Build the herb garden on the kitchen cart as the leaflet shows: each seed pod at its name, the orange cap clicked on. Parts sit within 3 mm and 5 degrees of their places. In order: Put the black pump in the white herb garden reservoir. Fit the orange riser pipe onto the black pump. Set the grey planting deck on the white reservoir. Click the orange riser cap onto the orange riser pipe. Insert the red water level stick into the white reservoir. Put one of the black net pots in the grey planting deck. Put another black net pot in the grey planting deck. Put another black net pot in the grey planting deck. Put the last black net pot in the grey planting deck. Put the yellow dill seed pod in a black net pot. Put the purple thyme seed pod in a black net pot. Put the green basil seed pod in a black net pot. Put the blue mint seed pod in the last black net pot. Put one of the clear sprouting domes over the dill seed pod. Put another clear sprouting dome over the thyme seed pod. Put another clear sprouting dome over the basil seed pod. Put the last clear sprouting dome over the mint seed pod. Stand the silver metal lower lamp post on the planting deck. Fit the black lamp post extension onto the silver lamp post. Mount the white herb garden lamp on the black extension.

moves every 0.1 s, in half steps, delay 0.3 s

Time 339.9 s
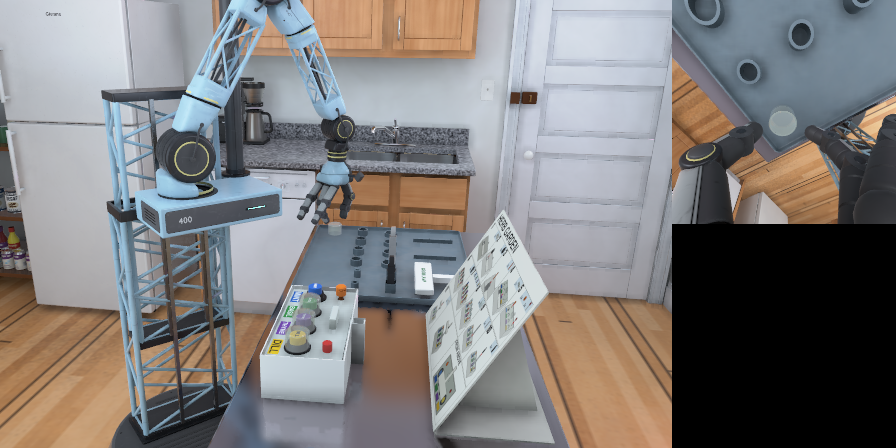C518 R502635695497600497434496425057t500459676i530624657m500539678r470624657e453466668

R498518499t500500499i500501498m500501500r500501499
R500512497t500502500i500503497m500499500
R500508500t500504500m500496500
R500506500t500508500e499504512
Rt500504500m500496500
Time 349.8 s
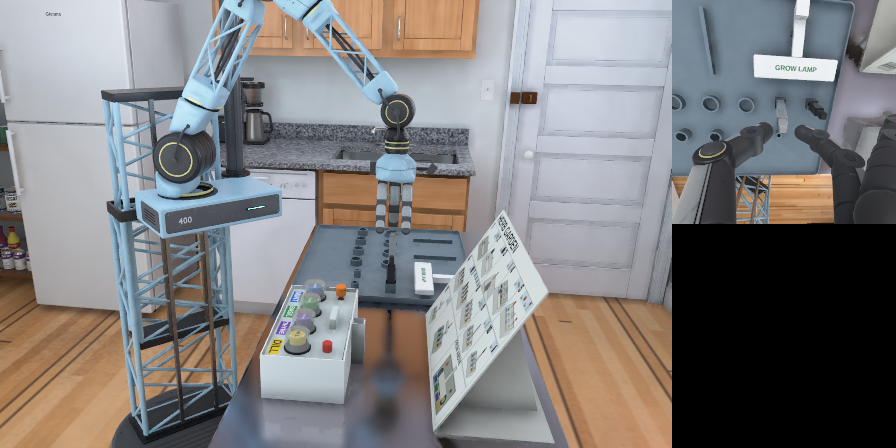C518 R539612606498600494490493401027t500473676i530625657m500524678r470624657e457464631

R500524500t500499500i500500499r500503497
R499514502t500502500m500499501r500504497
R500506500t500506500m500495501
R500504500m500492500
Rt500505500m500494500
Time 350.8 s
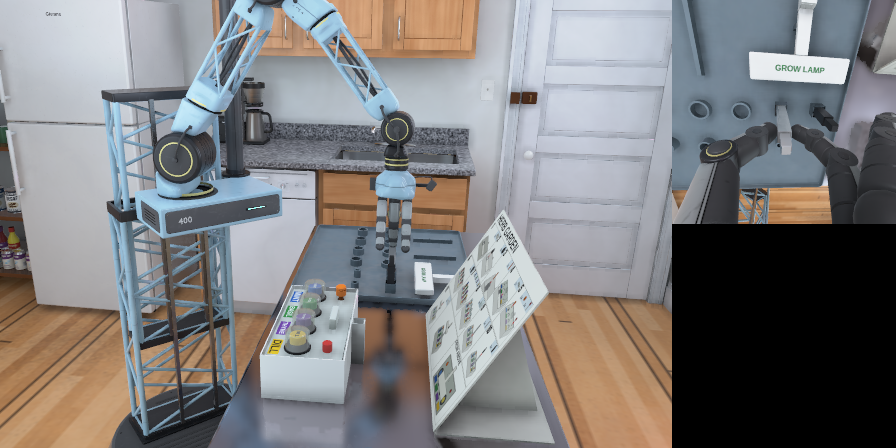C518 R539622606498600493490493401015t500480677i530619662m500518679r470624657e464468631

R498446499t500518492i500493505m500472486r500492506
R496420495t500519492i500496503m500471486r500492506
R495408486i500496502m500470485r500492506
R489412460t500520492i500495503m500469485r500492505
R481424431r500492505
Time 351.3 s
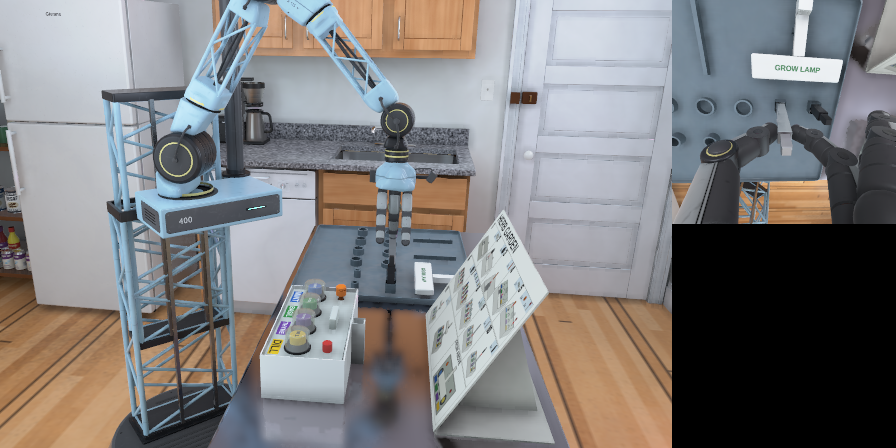C518 R539615606498600493490493401012t500482675i530612668m500516678r470615665e460466631

R477438409i500494504r500493504
R474450400t500519492i500494503m500470485r500492504
R474462397
R473470394t500518492m500471486r500494503
R473476394i500496502r500494503
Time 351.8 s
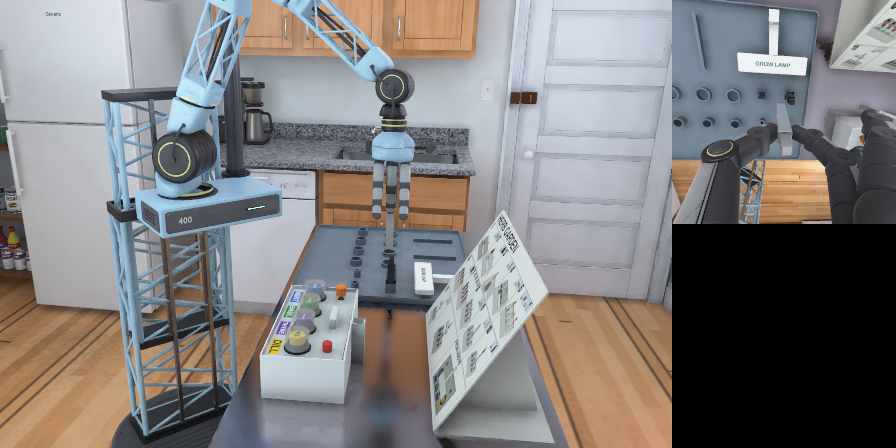C518 R535595591498600493490493401011t500482675i530605672m500516678r470604672e447460629

R472480393i500495502
R472484393
R473488391
R471492390i500498501
R471494390500502500500
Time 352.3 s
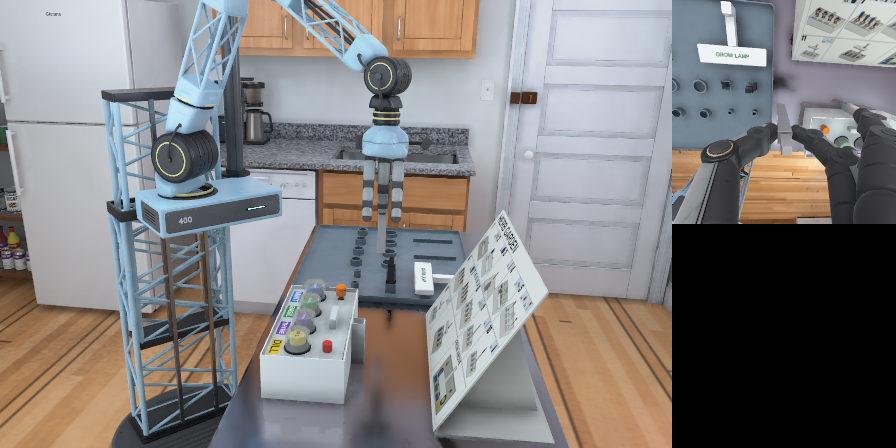C518 R527588563498600494490494401012t500482675i530597675m500516678r470595676e444460622

R473500391
R473506391
R473514391
R472520393
R474534400
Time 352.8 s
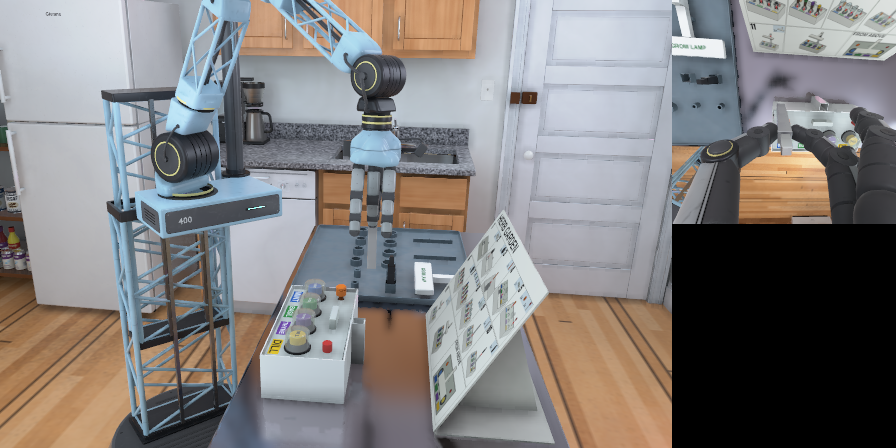C518 R520587535498600495489495401012t500482675i530595676m500516678r470595676e447463611

R479544410
R485550439
R492548467
R497528490
R498510499
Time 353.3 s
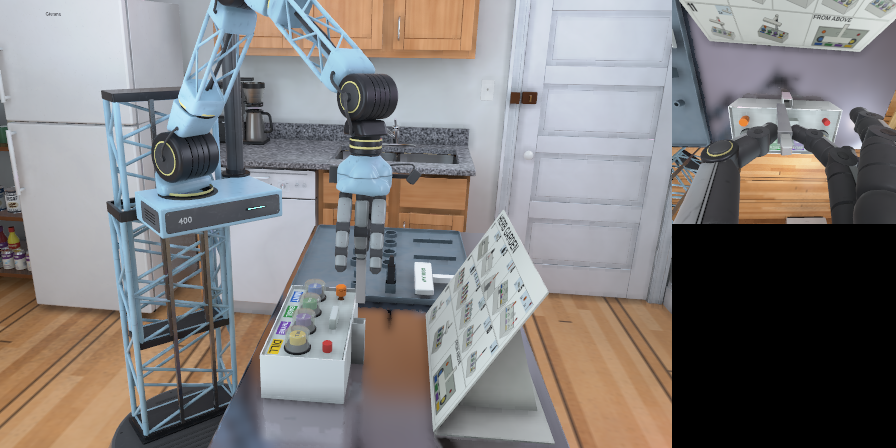C518 R514595509498600495489495401012t500482675i530595676m500516678r470595676e452471596

hold
R500498500498500499500
hold
hold
R500504503497498500500
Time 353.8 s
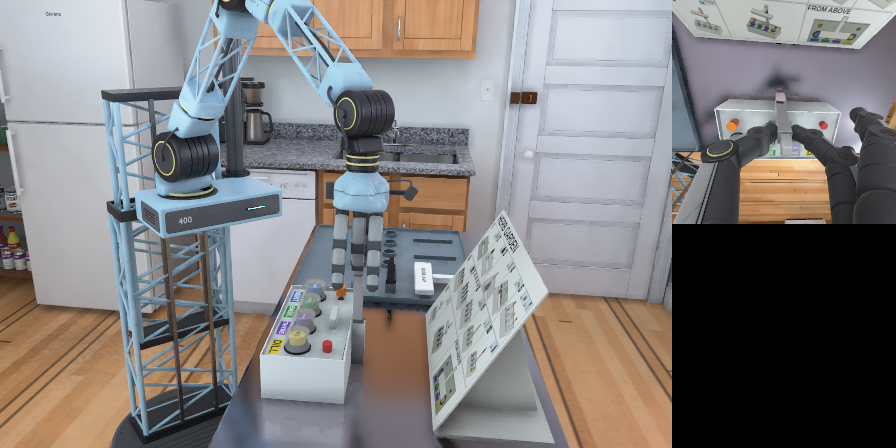C518 R513600507498600494489494401012t500482675i530595676m500516678r470595676e454474592

R500508503
R500512503
R500512500
R500510500
R500510500
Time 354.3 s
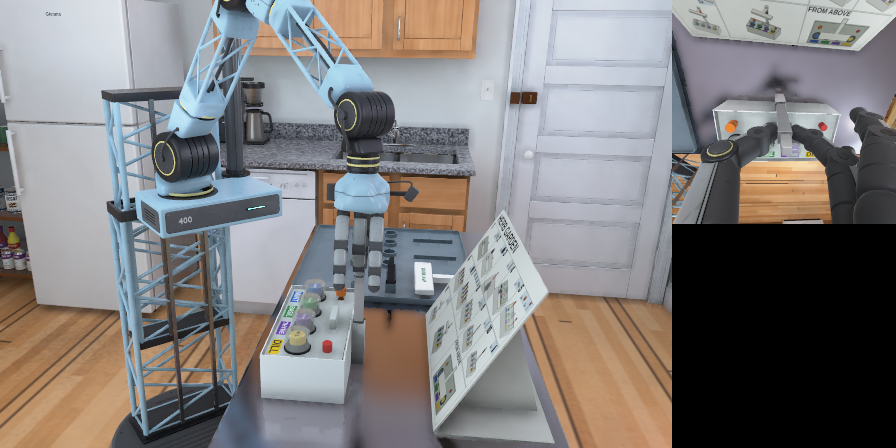C518 R513601507498600493490493401012t500482675i530595676m500516678r470595676e455473593

R500510500
R498510499
R500510500
R500510500
R500510500
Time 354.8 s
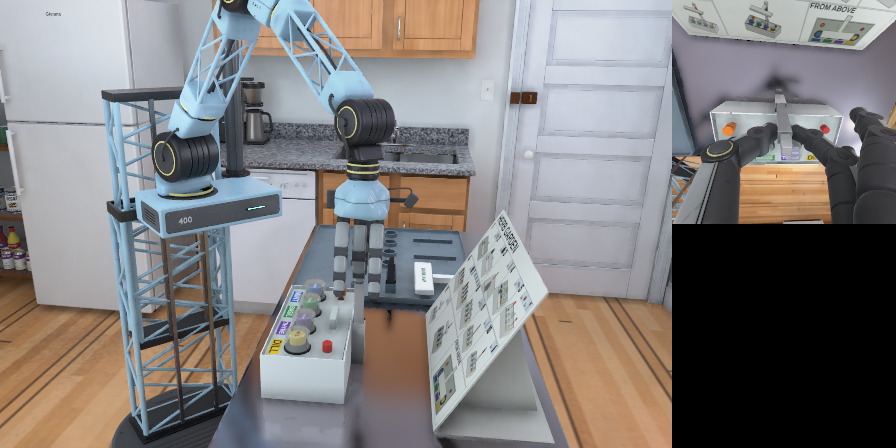C518 R513604507498600493490493401012t500482675i530595676m500516678r470595676e456474592

R498510499
R500510500
R500512500
R500512500
R499510502
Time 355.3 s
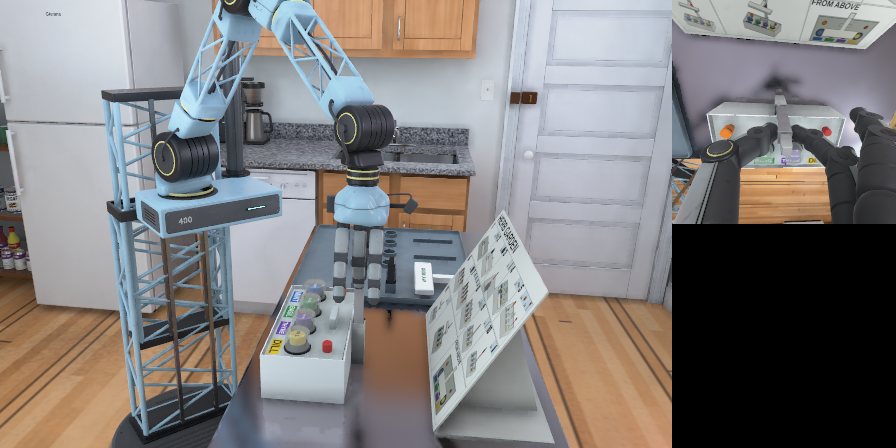C518 R513607507498600493490493401012t500482675i530595676m500516678r470595676e456475591

R499510502
R500510500
R500512500
R498510499t500513495m500478490
R498510499t500504498m500492497
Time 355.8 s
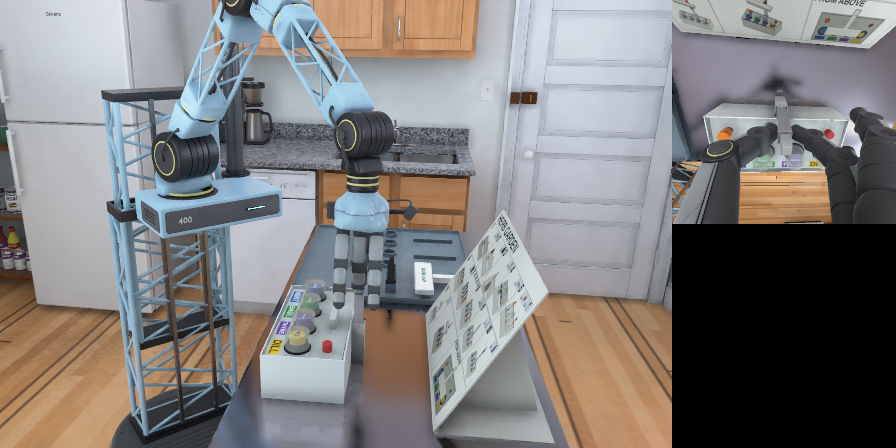C518 R513610507498600493490493401012t500482675i530595676m500516678r470595676e457476590

R500510500t500499500m500500501
Rm500501500
hold
Rt500499500m500500499
Rt500497500m500502499
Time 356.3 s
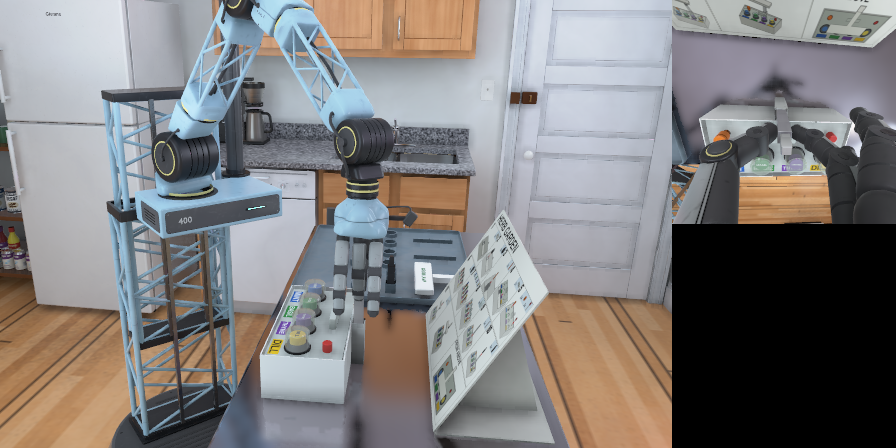C518 R513613507498600493490493401015t500480676i530595676m500518678r470595676e458477589

Rt500493500i500510495m500505499r500510495
Rt500493500i500519490m500506500r500517491
Rt500496500i500523486m500504500r500519489
R500498500i500518487r500516489
R500478500i500511491r500512491
R500450500t500498500i500508493m500502500r500510492
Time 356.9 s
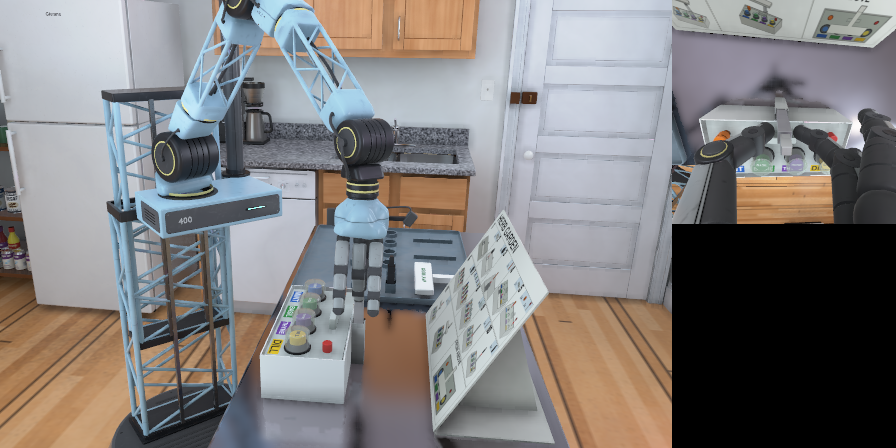C518 R513613507498600493490493401026t500474676i530608670m500524678r470606671e458477589

R498418499r500507494
R500396500
R502386501500500500500i500505496r500502498
R501384506
R504386515i500505496r500501499
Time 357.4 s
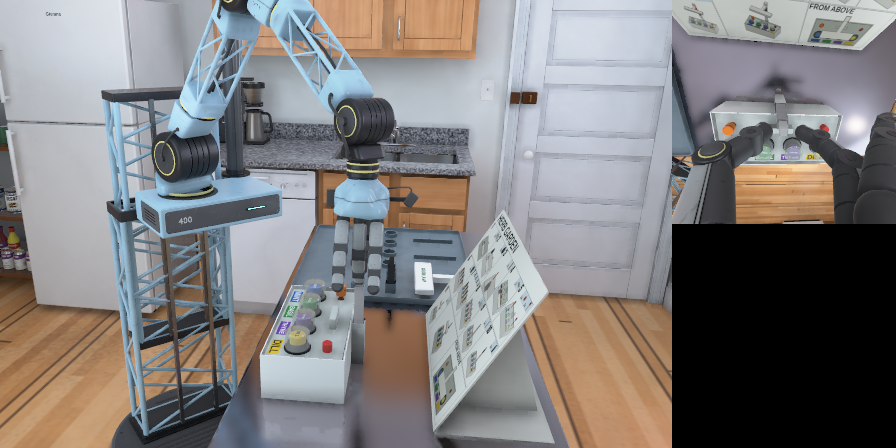C518 R513601507498600493490493401030t500472676i530620661m500526678r470623659e455474592

R509390529i500502498
R518412557
R524438582i500501499
R530476598
R532508605
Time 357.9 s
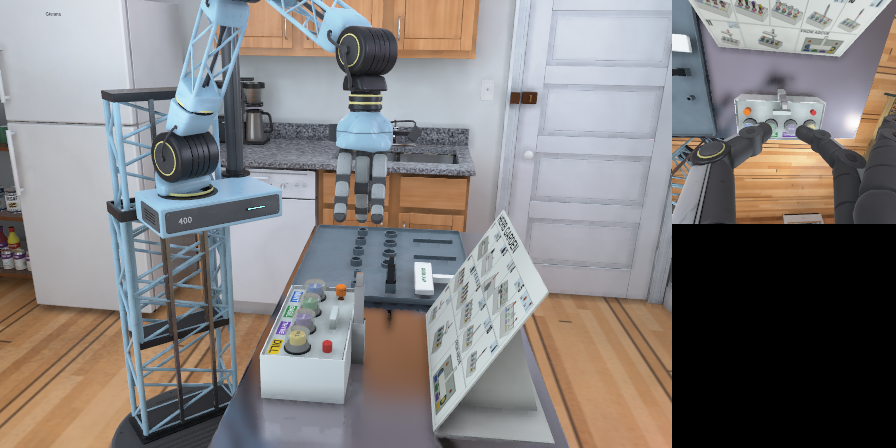C518 R514571511499600492490492401031t500472676i530624658m500526678r470625657e447466601

R532536605
R530550601
R526558596
R527564592
R525570588
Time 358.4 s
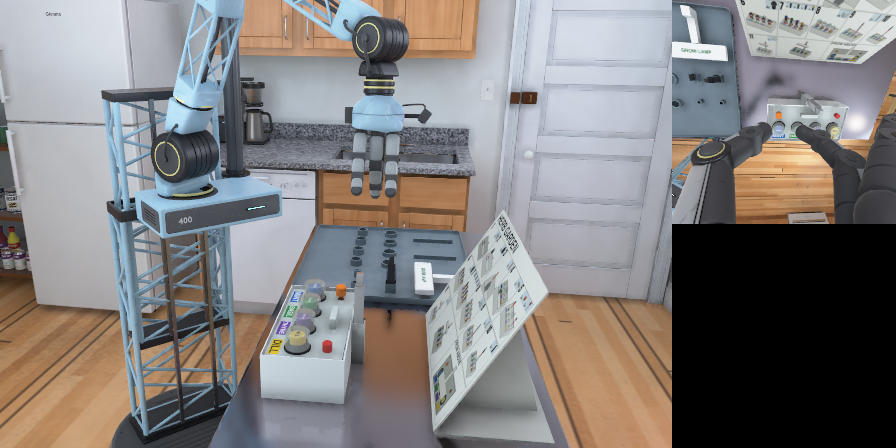C518 R522571537498600492490492401031t500472676i530623658m500526678r470625657e442461613

R524574586
R523576584501502498500
R523578584
R522582578
R522584575
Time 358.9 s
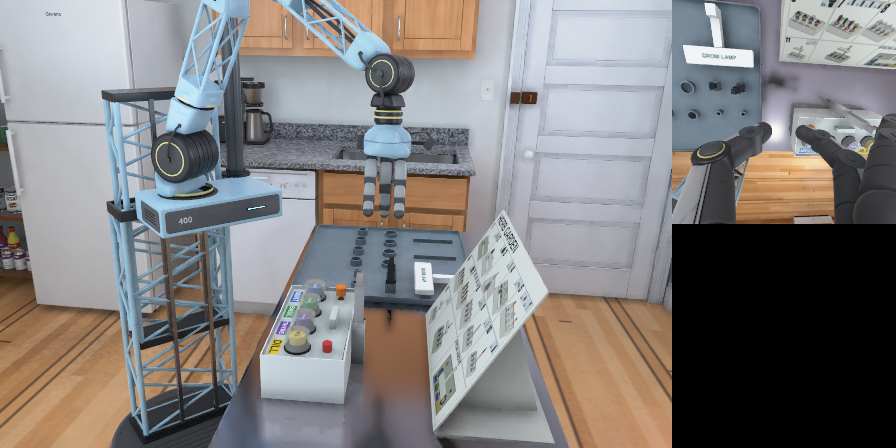C518 R529589560498600492490492401031t500472676i530623658m500526678r470625657e445461619

R520586571
R518588567
R512576551
R508562533
R504536515501500498500
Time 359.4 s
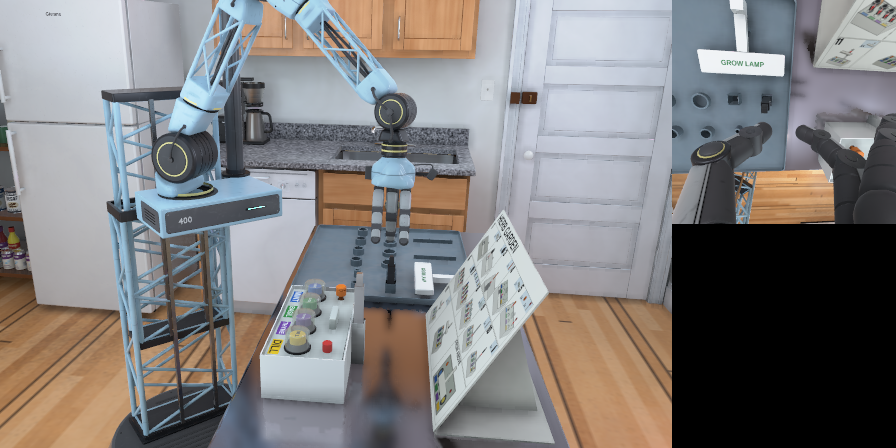C518 R535610580498600492489492401031t500472676i530623658m500526678r470625657e455465622

hold
R500500500
hold
Rt500501500
R498510499i500501499m500499500
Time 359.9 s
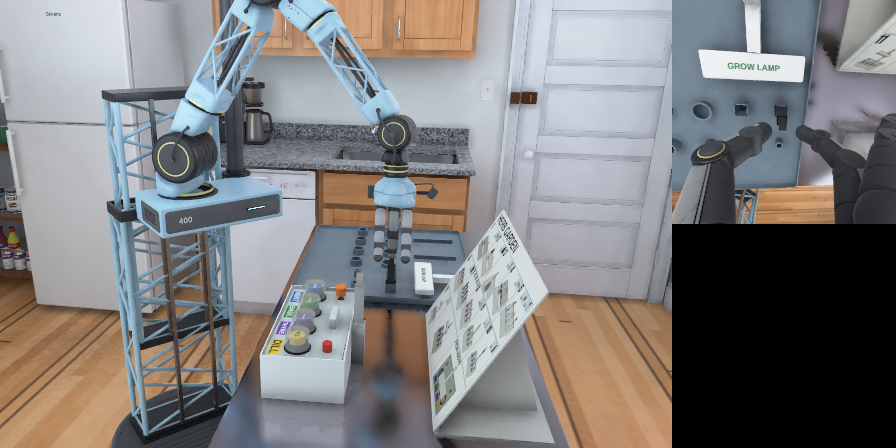C518 R537622586499600493489493401031t500472676i530623658m500526678r470625657e463469623

R498522499t500505499i500500499m500493499r500498502
R500536500t500502500i500501498m500498500r500500501
R500542500t500503499i500502498m500496499r500499501
R499540502t500500501i500503497m500502501r500501499
R500534500500500500500i500503497
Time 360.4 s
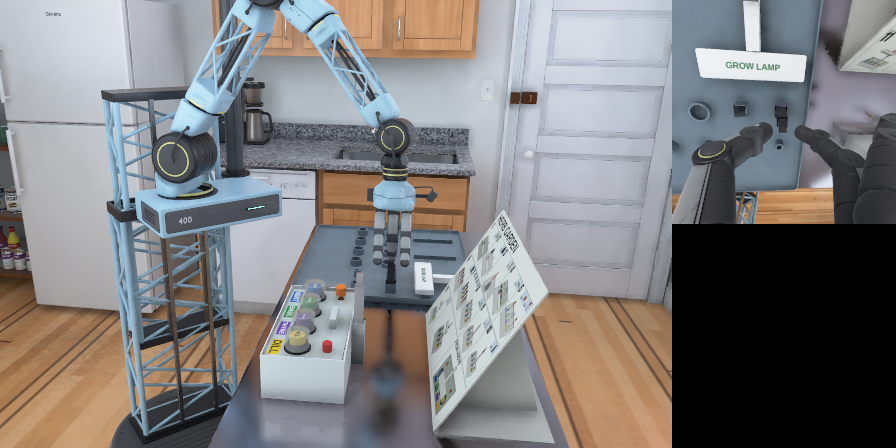C518 R537624586499600493489493401026t500474676i530621660m500523677r470624657e465470622

R500524500i500503497r500503497
R498518499t500501500i500506495m500499500r500502498
R498508499t500505500m500496500
R500504500t500506500m500492500
Rt500506500i500503497m500495500r500503497
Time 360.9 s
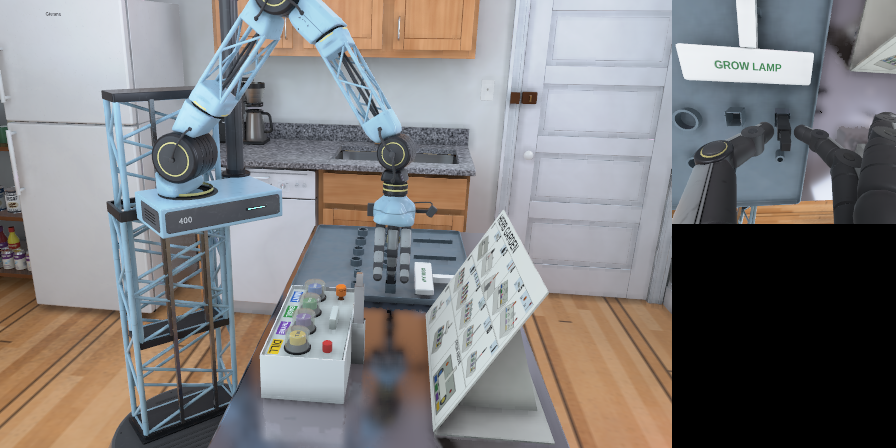C518 R537633586498600493489493401027t500474676i530618662m500524678r470622659e471474621

Rt500506500m500495500
Rt500503499m500496499
Rt500511496i500499500m500483493r500501499
Rt500518492i500497503m500471486r500497502
R500480500t500519491i500493505m500470485r500494505
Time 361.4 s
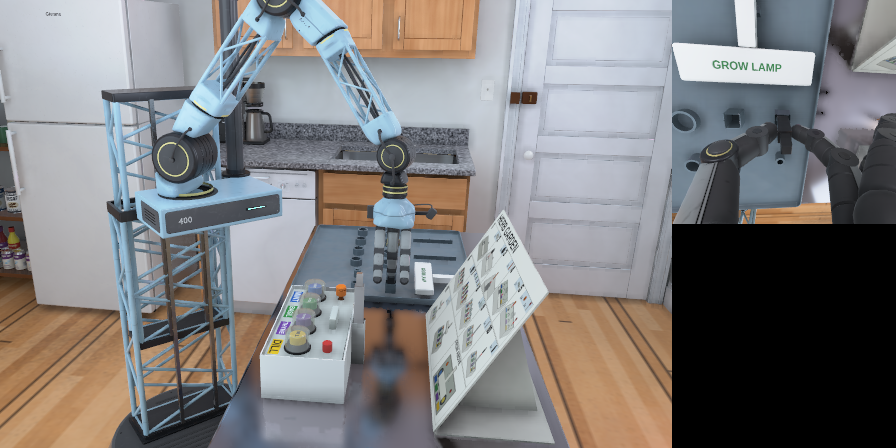C518 R537634586498600493489493401015t500480676i530622659m500519679r470621660e472475620

R498456499i500493505m500471486r500493505
R495436486i500493505r500495504
R490434470i500492505r500496503
R484434444i500492505r500494504
R478434425i500492505r500497502
